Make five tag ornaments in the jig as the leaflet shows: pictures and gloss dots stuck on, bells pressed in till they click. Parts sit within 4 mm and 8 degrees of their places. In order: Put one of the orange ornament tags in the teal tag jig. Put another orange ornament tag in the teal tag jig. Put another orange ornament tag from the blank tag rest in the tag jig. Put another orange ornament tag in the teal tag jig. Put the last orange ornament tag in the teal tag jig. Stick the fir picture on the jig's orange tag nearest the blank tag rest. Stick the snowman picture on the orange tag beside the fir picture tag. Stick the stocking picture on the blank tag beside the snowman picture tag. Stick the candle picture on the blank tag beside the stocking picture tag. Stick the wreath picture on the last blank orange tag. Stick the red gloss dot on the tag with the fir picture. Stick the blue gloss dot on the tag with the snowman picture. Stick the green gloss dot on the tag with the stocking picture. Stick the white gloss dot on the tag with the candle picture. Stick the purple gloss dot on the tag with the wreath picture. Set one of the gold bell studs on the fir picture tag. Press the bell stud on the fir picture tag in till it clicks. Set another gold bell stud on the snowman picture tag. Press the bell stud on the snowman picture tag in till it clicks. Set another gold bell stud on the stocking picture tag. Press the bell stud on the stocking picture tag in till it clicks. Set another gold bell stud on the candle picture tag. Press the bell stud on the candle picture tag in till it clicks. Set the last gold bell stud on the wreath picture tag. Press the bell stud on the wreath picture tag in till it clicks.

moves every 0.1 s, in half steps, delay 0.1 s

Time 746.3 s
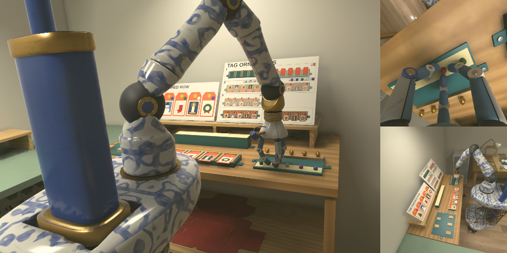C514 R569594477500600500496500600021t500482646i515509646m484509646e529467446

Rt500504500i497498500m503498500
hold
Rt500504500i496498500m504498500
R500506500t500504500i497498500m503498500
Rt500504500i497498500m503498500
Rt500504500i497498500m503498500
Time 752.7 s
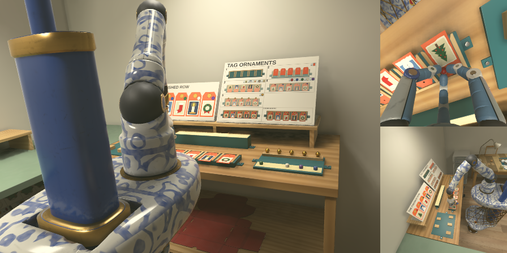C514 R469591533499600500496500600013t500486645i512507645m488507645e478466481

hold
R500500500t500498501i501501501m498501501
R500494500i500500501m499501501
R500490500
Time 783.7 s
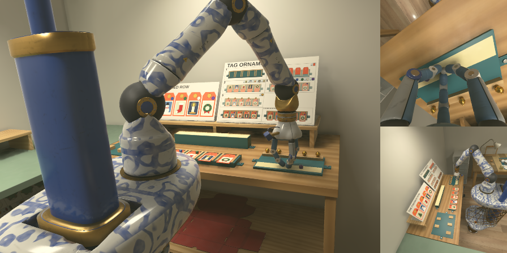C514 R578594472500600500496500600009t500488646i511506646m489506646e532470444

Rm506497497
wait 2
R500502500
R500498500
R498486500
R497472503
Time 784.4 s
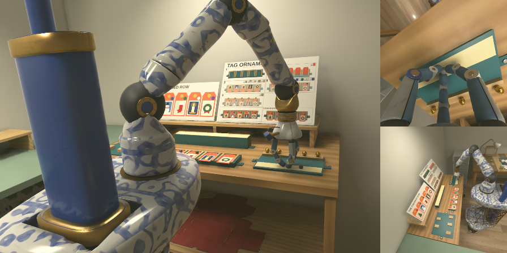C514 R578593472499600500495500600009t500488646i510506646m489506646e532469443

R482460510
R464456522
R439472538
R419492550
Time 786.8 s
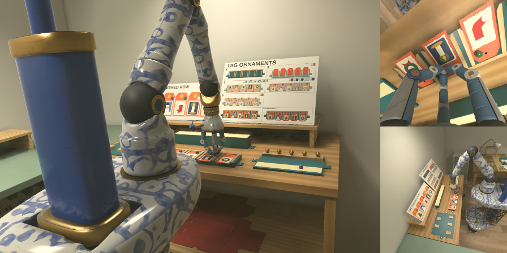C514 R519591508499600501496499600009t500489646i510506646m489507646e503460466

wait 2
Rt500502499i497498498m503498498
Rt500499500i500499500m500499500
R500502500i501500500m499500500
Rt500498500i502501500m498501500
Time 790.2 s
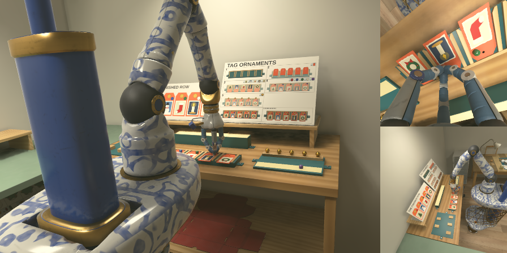C514 R519589508500600501496499600000t500492647i507504647m492504647e502459464

Rt500503498i495497497m505498497
R502508498t500505496i492496495m508496495
R502496498
R500492498
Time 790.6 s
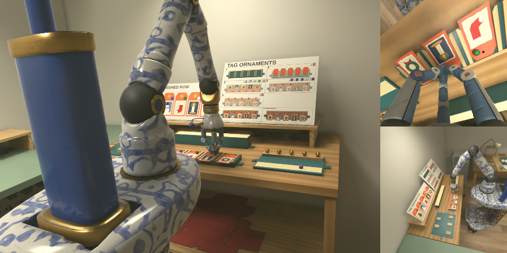C514 R519589508499600501496499600000t500492646i506503647m493503646e502459464

Rt500505498
R500498500t500506498i492495495m508496496
Rt500507497i490495494m509495495
Rt500507496i489494493m510495494
R507492496t500505497i491495495m508496495
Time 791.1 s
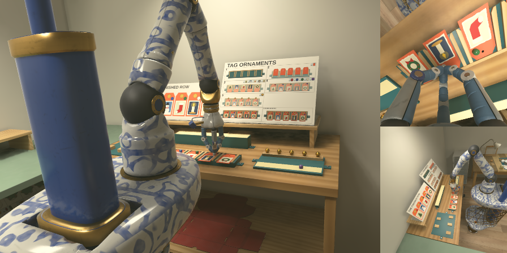C514 R519588508499600501496499600000t500493646i506503646m494503646e502459464

R518480490t500499499i499499498m501500498
R540478475t500491500i507504500m493504500
R569488459t500490501i510506500m491506501
R587498449
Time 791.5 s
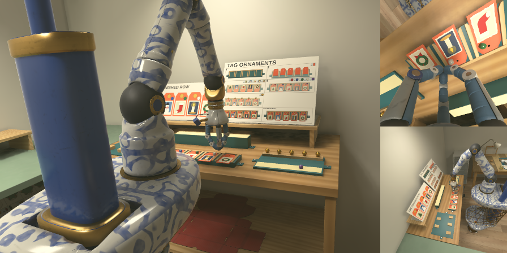C514 R528585502499600501496499600011t500485646i511506646m489506646e505457459

R595500445
R594498443
R592500444498500498500t500499500
R593500445
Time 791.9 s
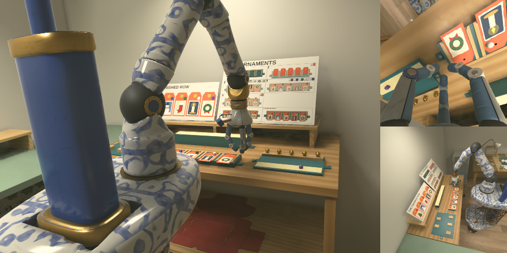C514 R548584490499600500496499600021t500482647i516509646m484509647e514458452

R593500445
R593500445
R593500445
R593504445
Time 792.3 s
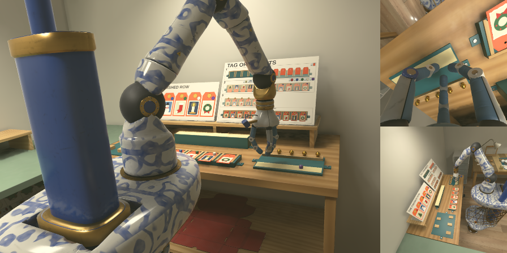C514 R568585479499600500496500600021t500481647i516509646m484509647e524462445

R591508446e548530467
R582512452
R565510462
R542508475
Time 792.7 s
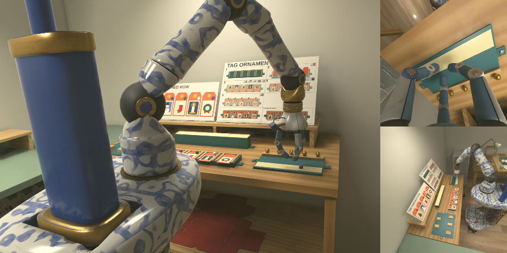C514 R585587468499600500496500600021t500481647i516509646m484509647e533469439

R518502490
hold
R500500500
hold
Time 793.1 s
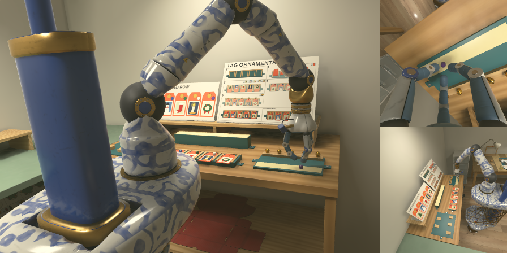C514 R588587467500600500496500600021t500481647i516509646m484509647e534470439

R500510500
R500524500
R500534500500500502500
R500532500
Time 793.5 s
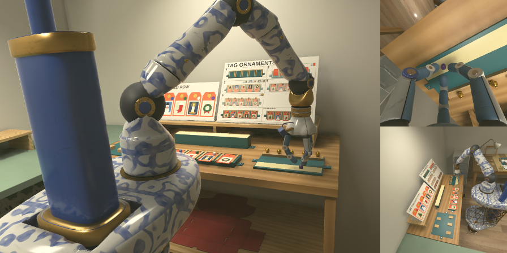C514 R588592467499600500496500600021t500481647i516509646m484509647e536472439

R500522500
hold
hold
Rt500503500i498499500m502499500
Rt500505500i496498500m504497500
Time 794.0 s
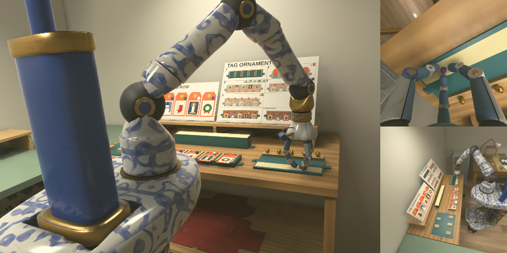C514 R588594467500600500496500600020t500482647i516509646m485509646e537474440

hold
Rt500505500i496498500m504497500
Rt500505500i496498500m504498500
Rt500505500i496498500m502499500
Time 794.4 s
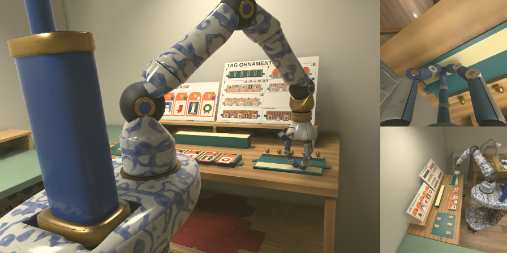C514 R588594467500600500496500600011t500487647i512507647m489507647e537474440

Rt500502499i498499499m502499499
Rt500504497i494496496m506496496
Rt500505497i493495496m508495496
Ri494496496m507496496
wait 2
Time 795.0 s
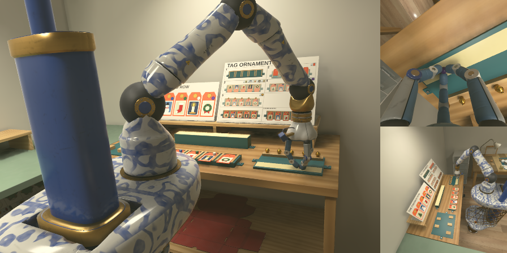C514 R588594467500600500496500600009t500488646i511506646m489506646e537474440

R498502500
R498496500
R498484500
R497470503i494497497m506496497
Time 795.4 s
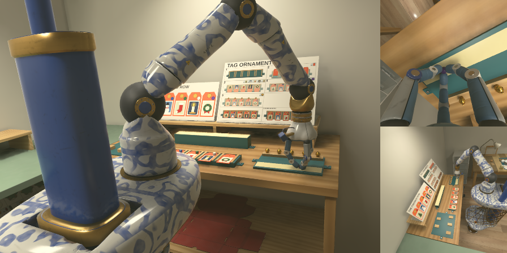C514 R588593467499600500496500600009t500488646i511506646m490506646e536473439

R478460513
R457460528
R432476543
R413492553500500500500
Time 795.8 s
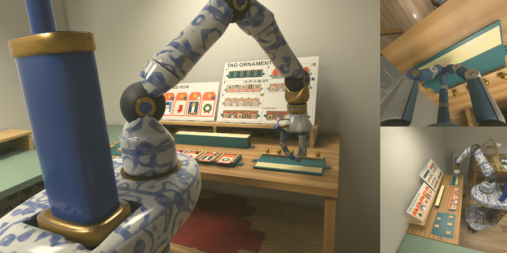C514 R582586471500600500496500600009t500488646i511507646m489506646e530466441

R406500559
R404502559
R404502557
R406502557500500500500
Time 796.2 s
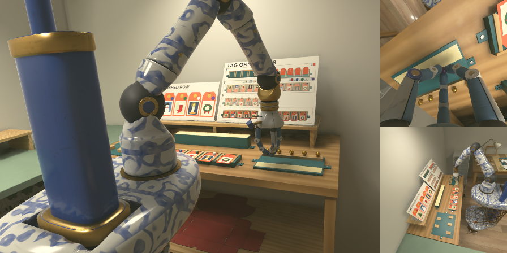C514 R561586483500600500496500600009t500488646i511507646m489506646e520461448

R406502559
R408502556
R422500547
R442500535
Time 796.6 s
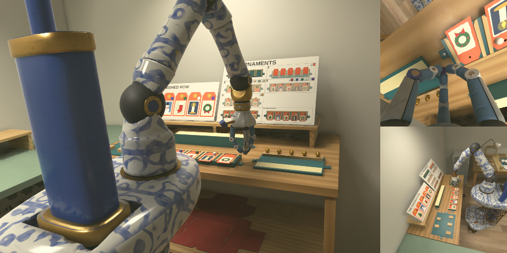C514 R542586496500600500496500600009t500488646i511507646m489506646e511459456

R469500519
hold
R500500500
hold
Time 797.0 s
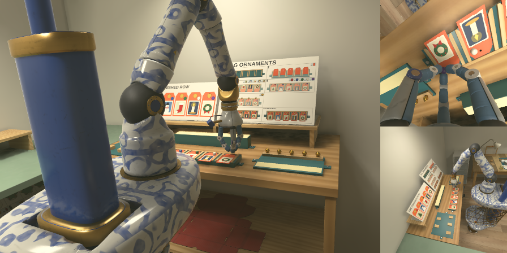C514 R536586499500600500496500600009t500488646i511507646m489506646e509458457

R500502500
R500514500
R502526498502500502500
R502526498
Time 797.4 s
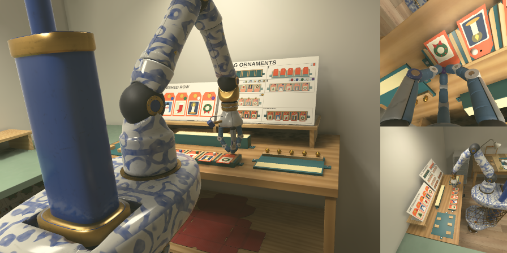C514 R536588499500600500496500600009t500488646i511507646m489506646e511460458

R500518498
R498510498
hold
hold
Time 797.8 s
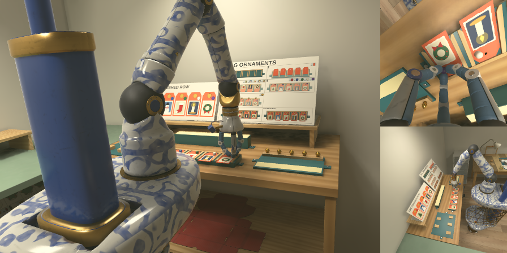C514 R536591499499600501496499600009t500489646i511507646m489506646e512461459

Rt500502499i497498498m503498498
R500502500t500499500i499500500m500499500
Ri501500500m499500500
R500500500t500498500i501501500m498501500
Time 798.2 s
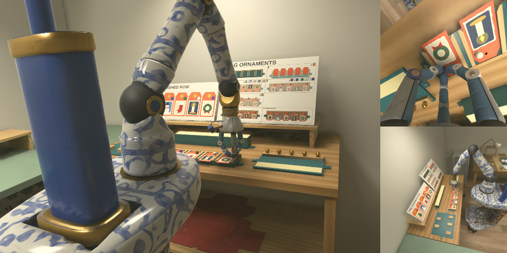C514 R536591499499600501496499600010t500488646i511508646m489507646e512461459

Rt500497500i502501500
Ri502501500m498501500
R500500500m498501500
R500498500t500497501
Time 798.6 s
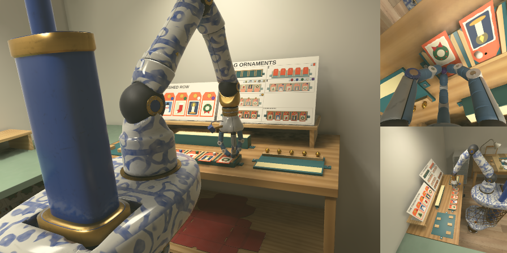C514 R536591499499600501496499600013t500487645i513509646m487508646e512461459

R500496500
R500492500i499500500
R500490500t500498501
R500488500i500499500
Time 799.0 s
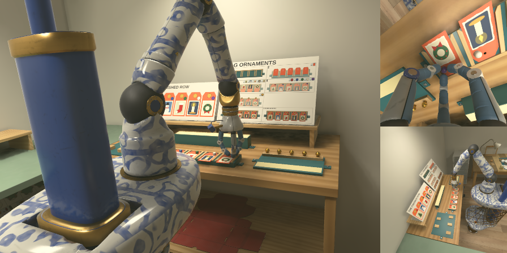C514 R536590499499600501496499600017t500484646i514509646m486508646e511460458

Ri501500500
hold
hold
R500498500t500505500i497497500m503498500
R500496500
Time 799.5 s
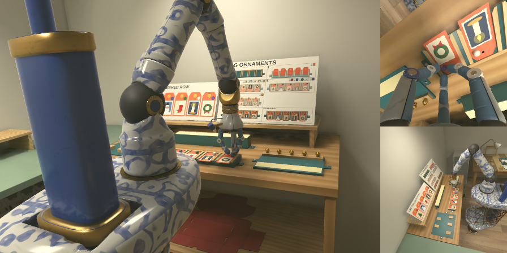C514 R536589499499600501496499600017t500484647i514509646m486508646e511460458

R500496500t500505500i496498500m503498500
Rt500505500i496498500m504498500
R500500500t500505500i496498500m504498500
R500504500t500505500i496498500m504498500
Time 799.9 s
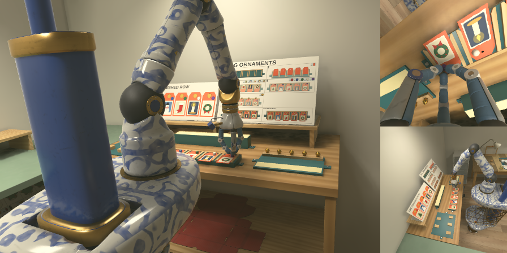C514 R536588499499600501496499600006t500490647i510506647m490506646e511459458

R500510500t500505500i496497500m504498500
R500512500i496497500m504497500
R500510500t500502499i498498499
Rt500507496i493495495m507495495
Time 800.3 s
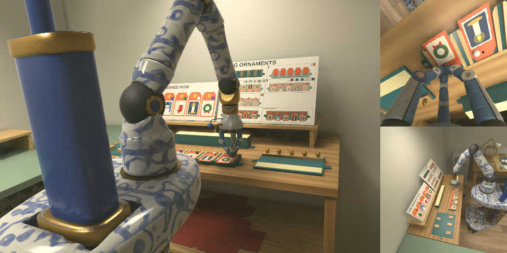C514 R536589499499600501496499600000t500493648i507504647m492505648e511460458

R502502500t500509496i491495495m509495495
R500494500m508495495
R500492500
Rt500508496
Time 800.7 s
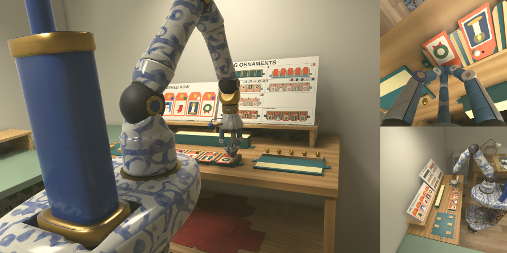C514 R536588499499600501496499600000t500495647i506505647m493505647e511459457

Ri490493494m509494494
Rt500509495i489493494m510493494
R502498502i489493493m511493493
R515486503t500504496i494496495m506496495
R534478505t500494498i504501498m497501498
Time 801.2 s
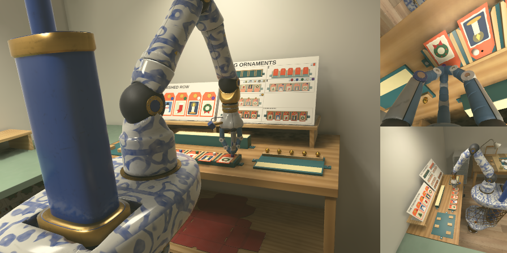C514 R537587499499600501496499600000t500494647i506504647m494505647e511459457

R565482509498500498500t500487500i510505500m490505500
R595492513t500488501i510505501m490505501
R607498514
R605500514t500497500
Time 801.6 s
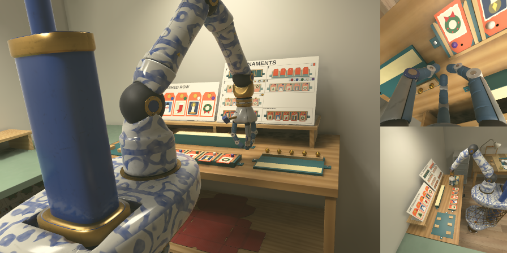C514 R555584502499600500496500600020t500482647i516509646m484509647e518464457

R588500512500500498500
R567500508
R536498505
hold
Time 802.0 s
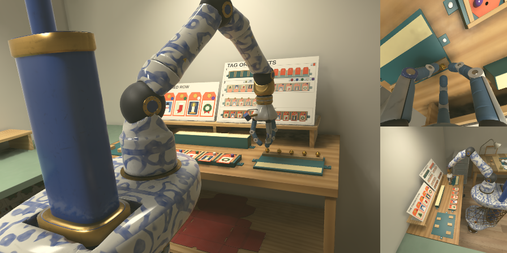C514 R570584503499600500496500600023t500481647i517509647m483510647e525471458

R500500500
hold
R500502500
R500514500
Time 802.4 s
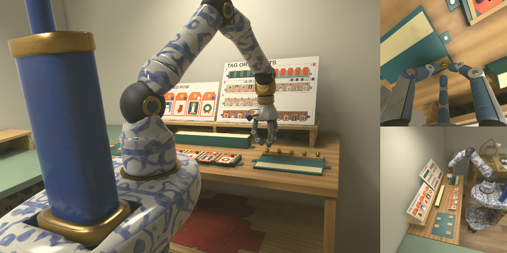C514 R570584503500600500496500600023t500481647i517509647m483510647e525471458

R500528500502500502500
R500530500
R500524500
R498514500
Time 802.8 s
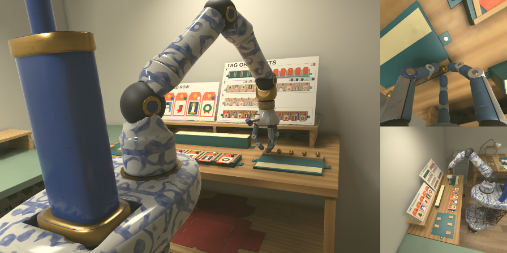C514 R570590503499600501496499600023t500481647i517509647m483510647e528473459

hold
hold
hold
Rt500505500i495498500m505497500
hold
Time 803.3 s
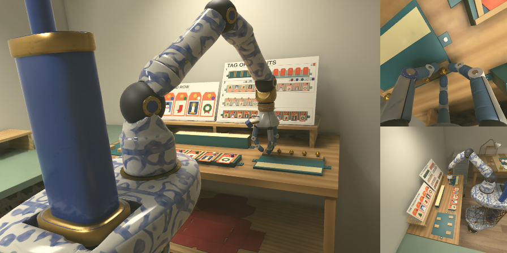C514 R570591503499600501496499600021t500482647i516509647m484509647e528474459

Rt500505500i495497500m505497500
Rt500505500i495497500m505497500
Rt500501499i499499499m502499499
Rt500504497i495497496m506497496
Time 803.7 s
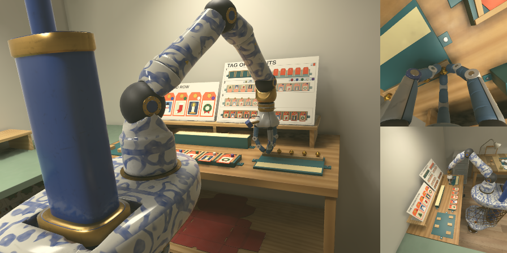C514 R570591503499600501496499600013t500486647i512507648m487507648e528474459

Rt500507496i491494494m510494494
Rt500509496i488493494m512493494
Ri489494494m511494494
hold
